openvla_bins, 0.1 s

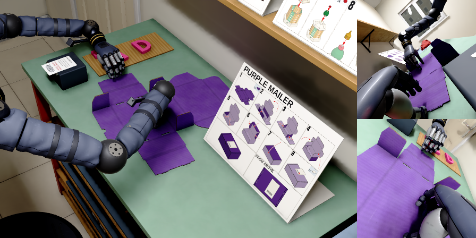R -95 -3 1753, 1 74 67, -36 -63 69, 40, tips 15 8 125, 15 83 126, 6 43 74, -10 40 66, -21 39 59. L -257 -170 1923, 32 93 20, -44 -4 90, 29, tips 14 -22 125, 21 -66 126, 4 -66 125, -13 -67 121, -28 -69 109. Base. Camera 1182, -1 -75 -67

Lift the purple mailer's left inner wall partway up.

128 128 128 128 128 128 17 128 130 128 128 125 127 128 128 128 128 128 128 128 128 128 128 125 126 127 129 128 40 128 127 128 128 128 128 128 128 128 128 128 128 128 128 128 128 128 128
